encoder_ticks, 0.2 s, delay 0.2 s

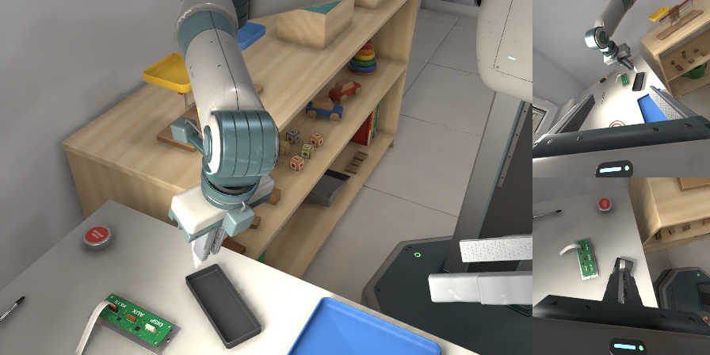R joints 90 33 -97 84 81 -103 -25, 665 -299 117, -9 -36 -93, -97 24 0, 10. L joints 49 29 -27 109 85 -73 130, 641 41 279, 24 -87 -42, -90 -4 -43, 128. Torso joints 627. Camera 1059 110 700, -62 -47 -63, -60 80 -1
3076,2422,944,3005,2975,878,1759,10,2605,2377,1742,3284,3018,1220,3531,128,627

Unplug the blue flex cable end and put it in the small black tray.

3076,2411,912,2977,3013,893,1845,8,2605,2377,1742,3284,3018,1221,3531,128,627
